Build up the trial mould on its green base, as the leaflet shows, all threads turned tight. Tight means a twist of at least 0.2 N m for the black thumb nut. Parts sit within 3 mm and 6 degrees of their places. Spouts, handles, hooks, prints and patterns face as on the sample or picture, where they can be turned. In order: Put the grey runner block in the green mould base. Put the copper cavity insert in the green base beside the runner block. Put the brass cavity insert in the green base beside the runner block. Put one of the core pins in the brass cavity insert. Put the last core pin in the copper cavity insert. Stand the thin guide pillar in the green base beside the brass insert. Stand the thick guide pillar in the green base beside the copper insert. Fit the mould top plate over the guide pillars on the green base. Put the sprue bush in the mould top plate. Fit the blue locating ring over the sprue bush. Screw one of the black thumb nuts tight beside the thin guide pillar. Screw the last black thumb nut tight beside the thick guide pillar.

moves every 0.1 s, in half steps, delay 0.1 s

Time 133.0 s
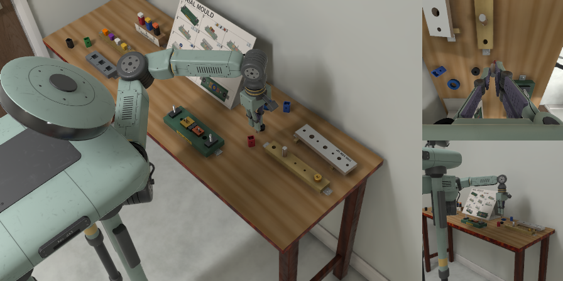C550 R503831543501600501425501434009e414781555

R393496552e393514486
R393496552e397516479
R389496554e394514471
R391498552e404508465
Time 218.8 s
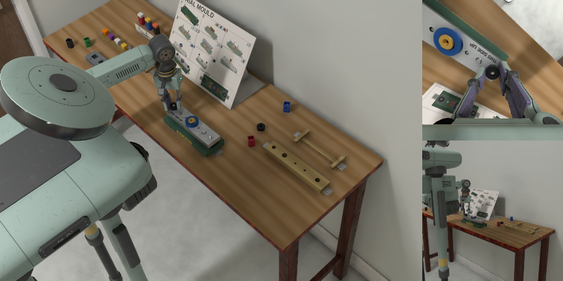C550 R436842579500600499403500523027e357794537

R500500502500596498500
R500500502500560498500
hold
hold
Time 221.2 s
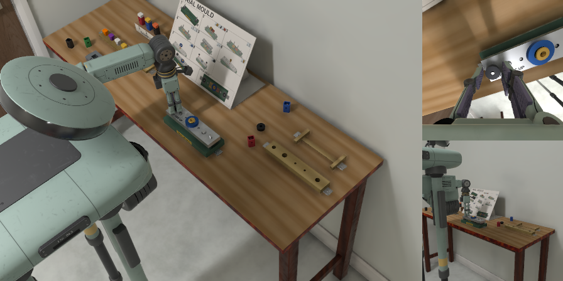C550 R436842579500600499541499409037e358780533

R500500500500386502500e504482496
R500498500500384500500e500498498
R500500500500382500500
R500500500500386500500e498502500
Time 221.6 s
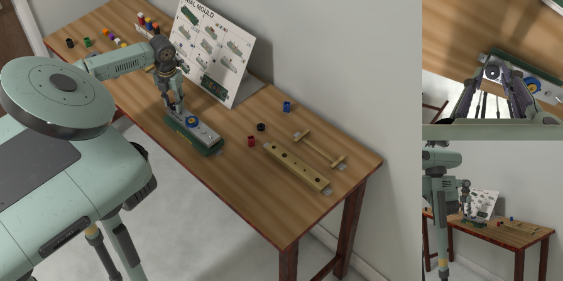C550 R436842579500600499591500460037e359776532

R500500500500386500500e498504500
R500502500500386500500e500500500
R500500500500386502500e500504502
R500498500500386502500
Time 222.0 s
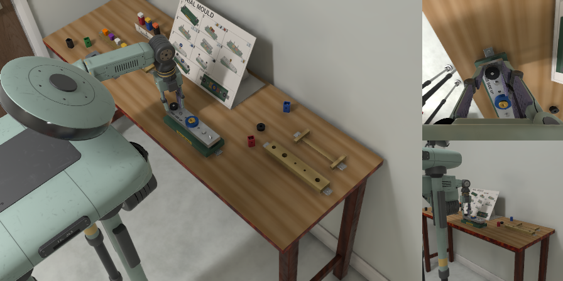C550 R436842580501600500587500550037e359775532

R500500500500386500500e500500500
R500500500500390500500e498506500
R500500498500400500500
R500500500500438500500
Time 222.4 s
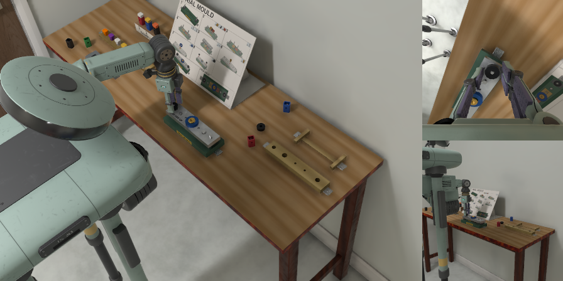C550 R436842579500600500523500597037e359776532

hold
R500500500500496500500
R500500500
R500500500
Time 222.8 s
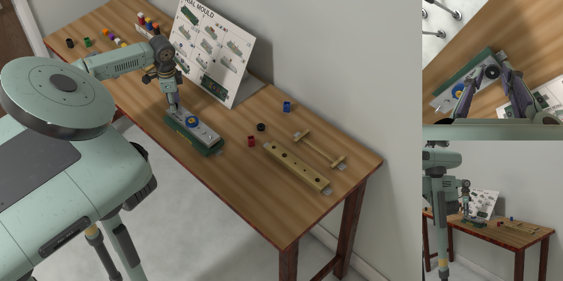C550 R436842579500600500495500600037e359774532

R500500500500500500462
R500500500500502500500
R500500500
R500500500500504500500
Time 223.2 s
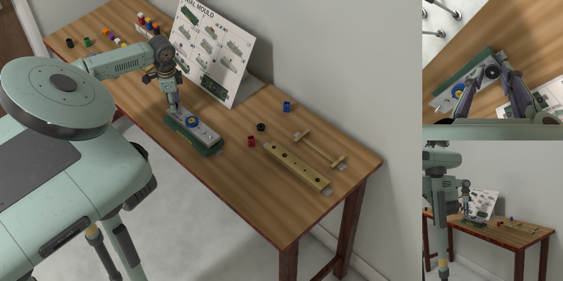C550 R436842579500600500495500600033e359774532

R500500502500510500500
R500500502500526500500
R500500502500548500500e494522506
R500500502500576500500
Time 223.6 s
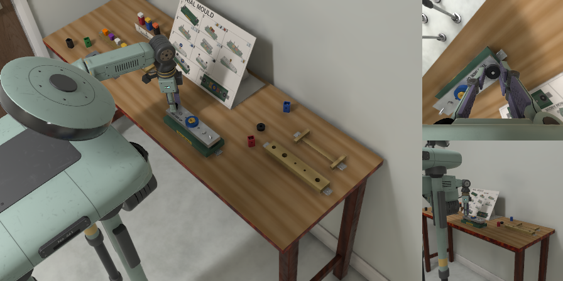C550 R436842579500600500504500600028e359774532

R500500502500598500500
R500500502500608500500
R500500502500612498500
R500500502500610498500
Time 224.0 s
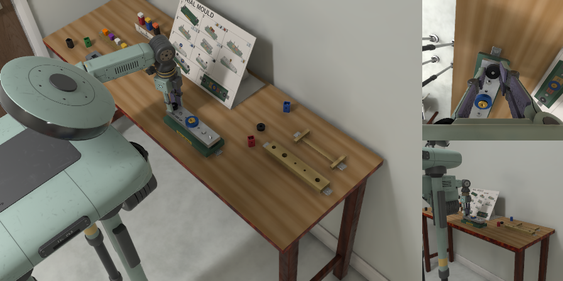C550 R436842579500600500563500578027e358780533

R500500502500610500500
R500500502500614500500
R502500502500610500500
R502500502500612498500e500530508
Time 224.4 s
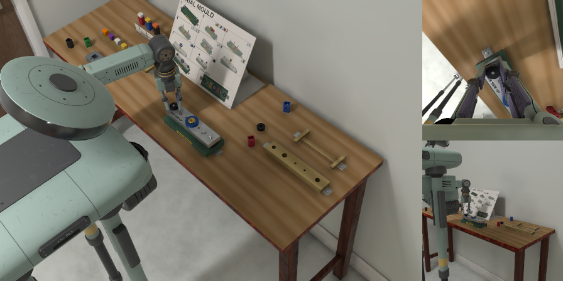C550 R436842579500600499600500510027e357785535

R502500502500610498500
R502500502500610498500
R502500502500610498500
R502500500500612498500
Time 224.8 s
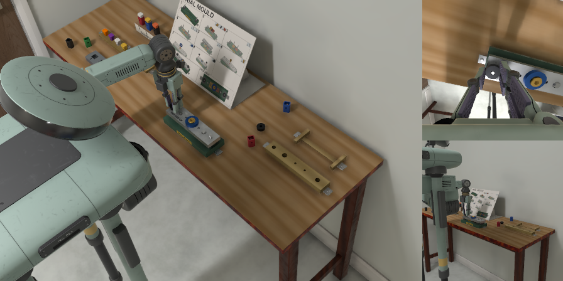C550 R436842579499600499583500444027e357790536

R502500500500608498500
R502500500500592498500
R502500500498574498500
R502500500498568498500
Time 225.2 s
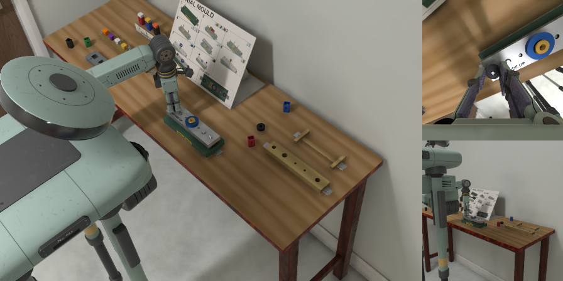C550 R436842579499600500513500401027e357794537

R500498500500562498500e500504500
R500500500500484500500
hold
hold
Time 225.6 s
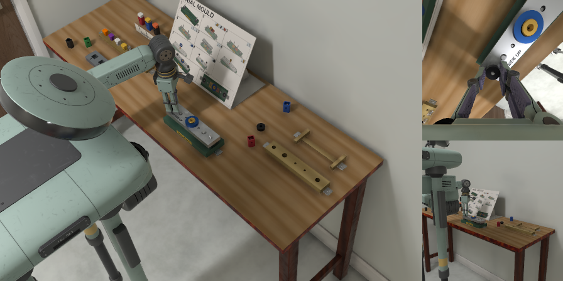C550 R436842579500600500478500402028e357794537

hold
hold
R498500500500512502500
R498500500500524502500e500510502
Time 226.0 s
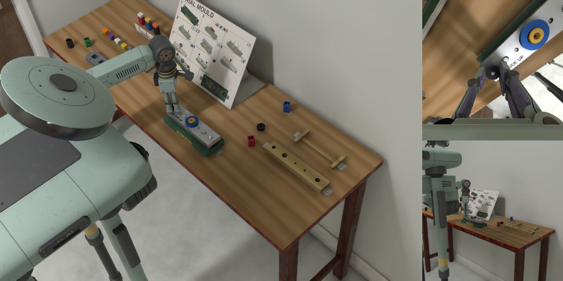C550 R436842579500600500495500400027e357794536

R498500500500530500500
R498500500500528500500
R498500500500520500500
hold
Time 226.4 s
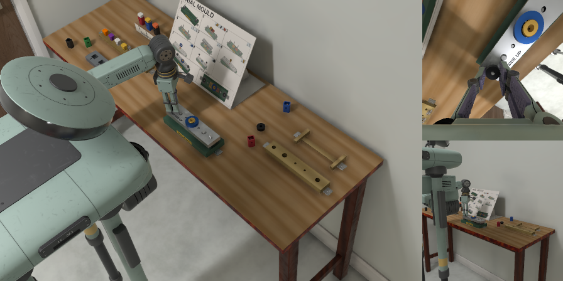C550 R436842579500600500477500403027e357795537

hold
R498500500500504502510
hold
hold
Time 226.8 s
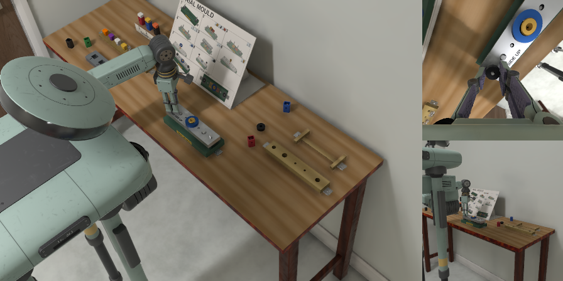C550 R436842579500600500475500403029e358796537

hold
R500500500500500500500
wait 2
R500484500500500500505e500474496
R502470500e504450494
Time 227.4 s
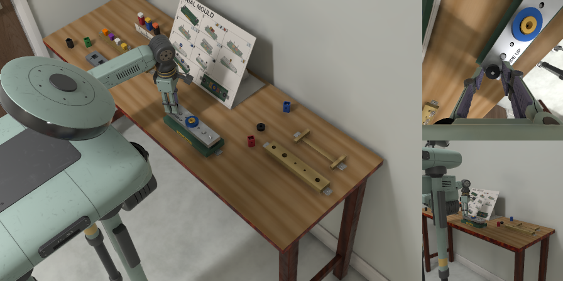C550 R436842579500600500475500403037e358795537

R514464495498490498500e510454499
R531470488496480498500
R551480481492464496500
R565488477490450495500
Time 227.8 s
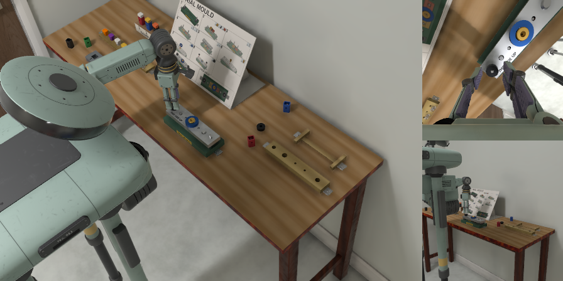C550 R438836579500600499479499402042e360787537

R575494472490438493500
R579498470489434491500
R582500468491432488500
R584500468491432486500
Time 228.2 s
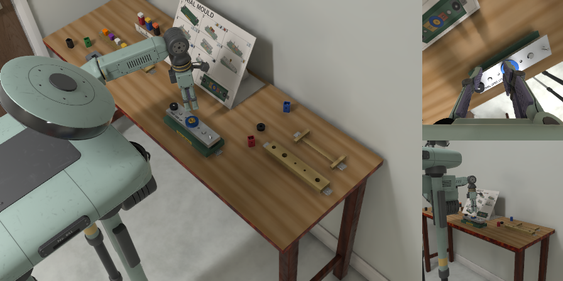C550 R454834573507599493523491403042e367784542

R584500468493430484500e523506515
R587500469495430484500e523506515
R587500469497430484500e523492511
R585498472499430484500
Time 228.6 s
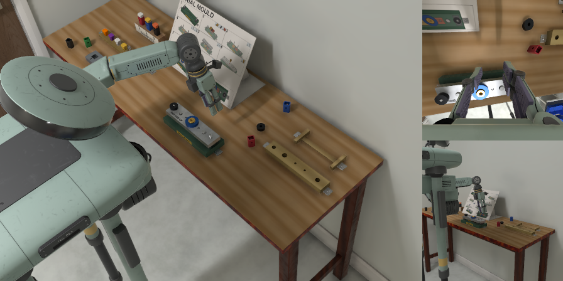C550 R472834566520598495565482426042e373784545

R585498470501430482500
R583500472503432484500
R581504472503432484500e555458509
R577510474505434486500e565490523
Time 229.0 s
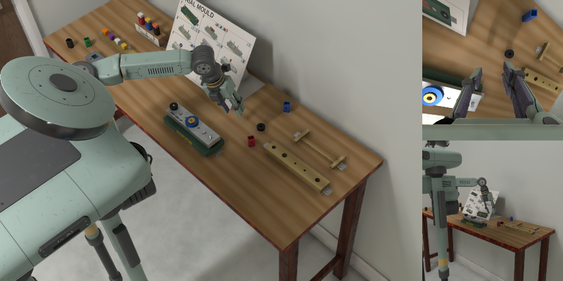C550 R489834560531595508590474466042e381777547

R563522479507442488500e564518529
R547530484507450490500e559514523
R526530491504464492500e539502510
R512522497504478494500
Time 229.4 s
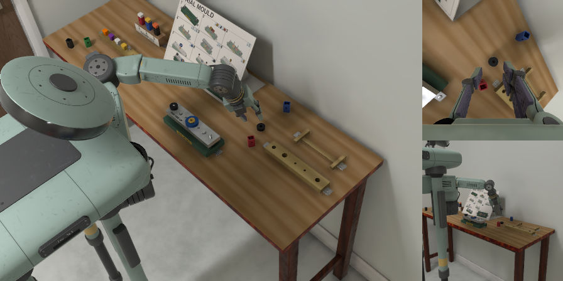C550 R503838555531591526594466504042e394777552

R502514500
R500506500
hold
hold
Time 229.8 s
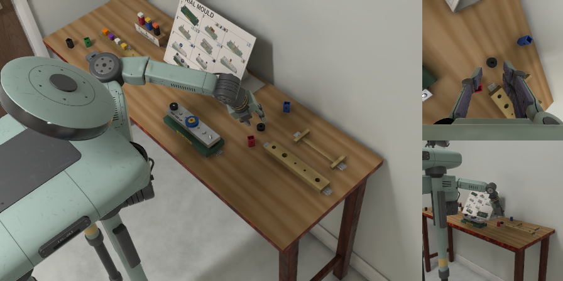C550 R504841555531590530592464513042e397776552

hold
R504504506494498506500
R509510510489498513500
R515518513481500519500
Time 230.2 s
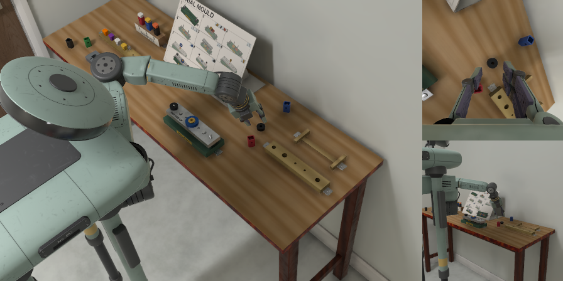C550 R505842555530591529593465514042e398777552

R517524517475500525500
R519532519472500532500
R519536519470500532500
R513536511475500525500
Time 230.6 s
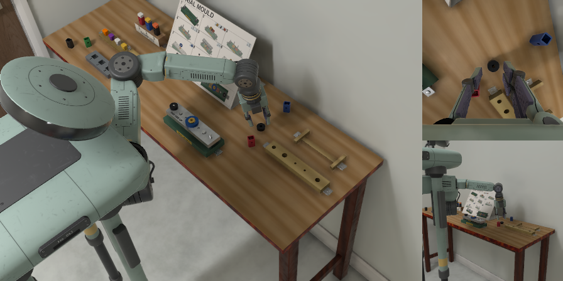C550 R509848559510599510598488518042e410779555

R506532506483500517500
R502526502
R500522500
R498512500
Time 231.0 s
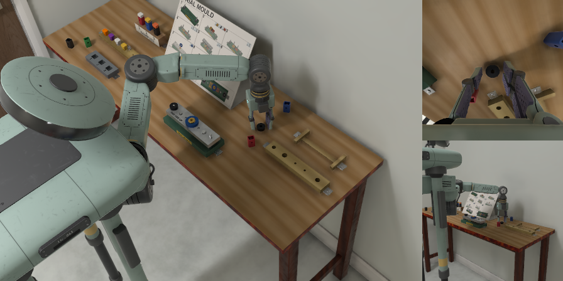C550 R510854560499600499598501519042e420785556

hold
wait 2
R500500500500500500460
R500500500500500500460
R500500500500500500460
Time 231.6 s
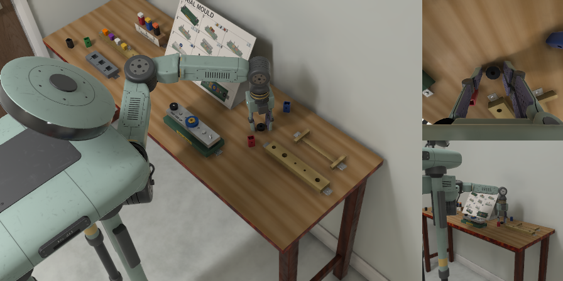C550 R510855560500600500598500519042e420785557

R500500500500500500462
hold
hold
hold
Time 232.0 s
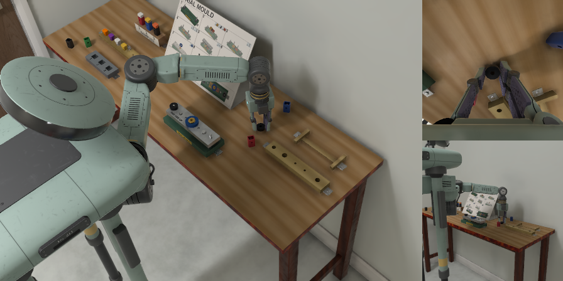C550 R510855560500600500598500519028e420785557

hold
hold
hold
R500486500500498500500
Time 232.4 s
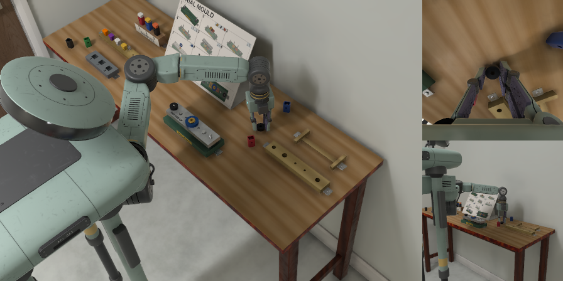C550 R510855560500600500598500519028e420785557

R498468500500492500500
R492452496500482500500
R482444493500470500500
R463448484500462500500
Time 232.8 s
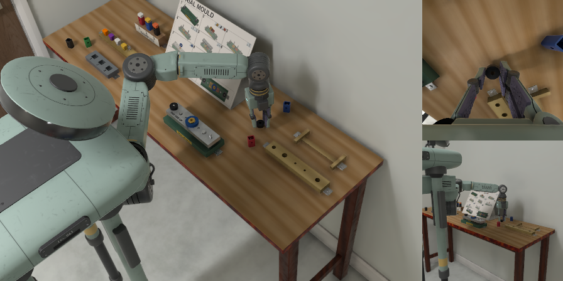C550 R509849560500600500597500525028e419782556

R443456475500456500500
R418464466498448500500e419484490
R404468461498442500500e403494487
R396470459498438500500e397488477
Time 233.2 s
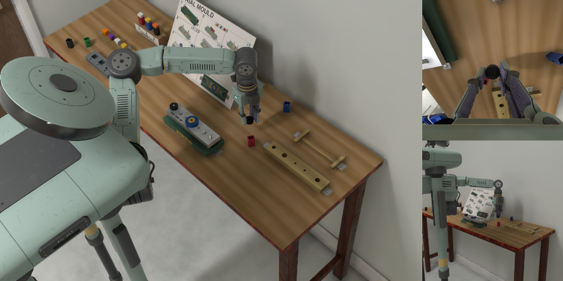C550 R498840555500600500584500554028e407775553

R398472459500438502500e400472465
R406474461498442502500
R420482466498452502500
R441492477498468502500
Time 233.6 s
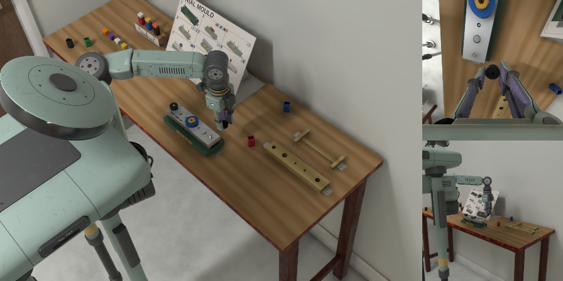C550 R479835548501600501557499582028e386771547

R459502484498480502500
R480514491
R492522496500498500500
R500516500
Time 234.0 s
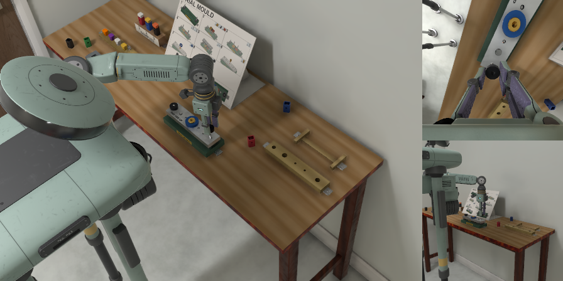C550 R468834543500600500538500592028e377768542

hold
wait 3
R500500500
R500502500
R500506500
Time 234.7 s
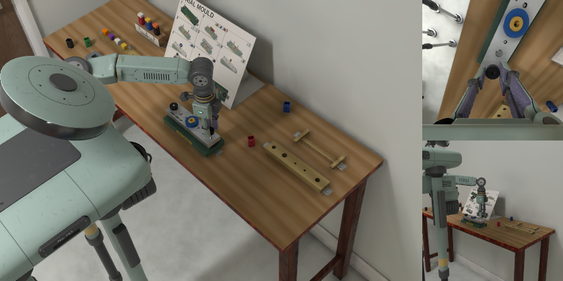C550 R468836543500600500538500592028e377769542

R500508500
R500508500
R500508498
R500508498
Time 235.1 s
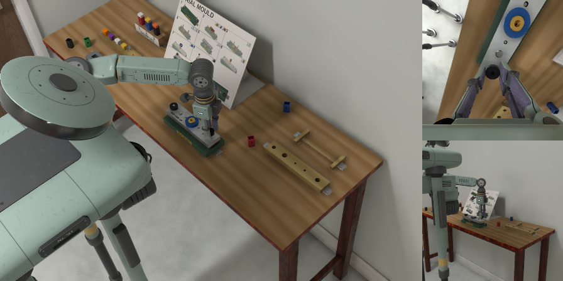C550 R468838543500600500538500592028e377770542

R500510500
R500510500
R500508500
R500508500
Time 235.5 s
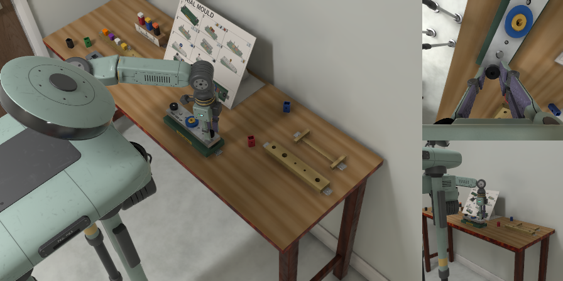C550 R468840543500600500538500592028e377770543

R500508500
R500506500
hold
R500500500
hold
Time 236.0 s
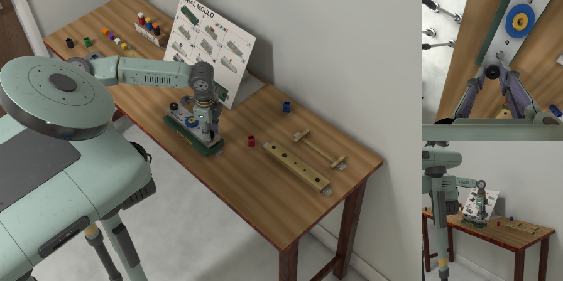C550 R467841543500600500538500592028e378771543

hold
hold
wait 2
R500500500500524500500
R500500500500554500500
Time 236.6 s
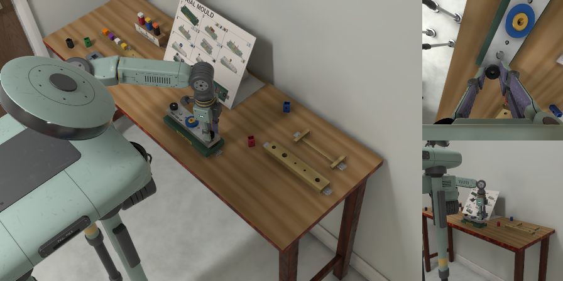C550 R467841543500600500540500592028e377771543

R500500500500584500500
R500500500500604500500
R500500500500614500500
R500500500500612500500e501548516
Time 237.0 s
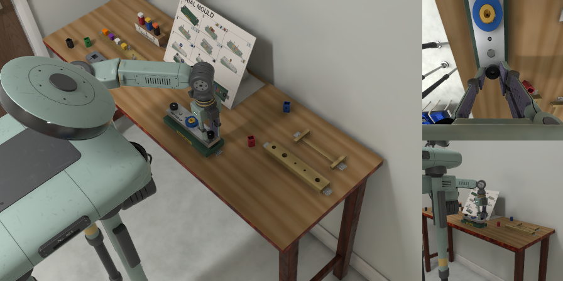C550 R468841543500600500581500558028e377776545

R500500500500614500500
R500500500500616500500
R500500500500614500500
R500500500498614500500
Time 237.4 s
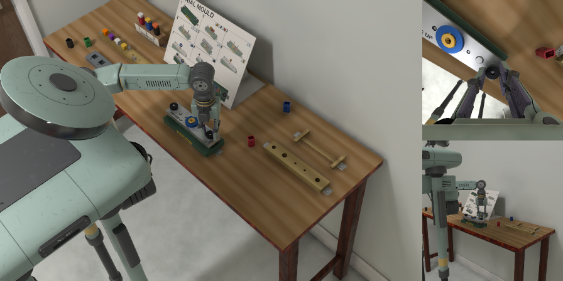C550 R468841543500600500598500479028e377785548

R500500500500616500500
R500500500500616500500
R500500500498616500500e502516504
R500500500498614500500e500498500
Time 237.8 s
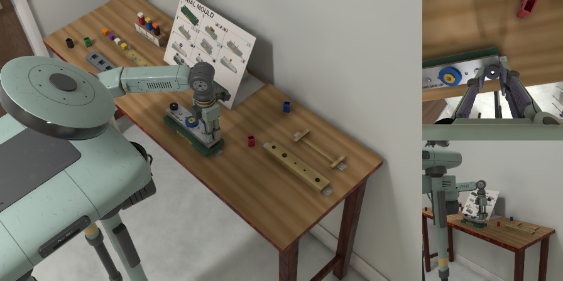C550 R468841543500600500550500414028e378792550

R500500500500614500500
R500500500500612500500e500512502
R500500500498616500500e502498500
R500500500498616500500
